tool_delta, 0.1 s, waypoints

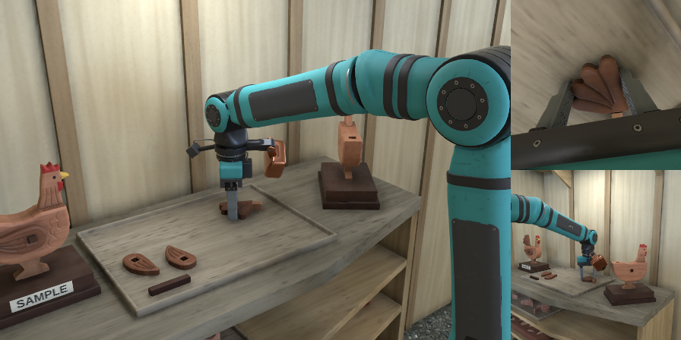R -56 545 1095, 0 100 0, -2 0 100, 59. Camera 565, 0 38 92, 100 1 0

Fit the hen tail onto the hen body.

R500500500500501500490
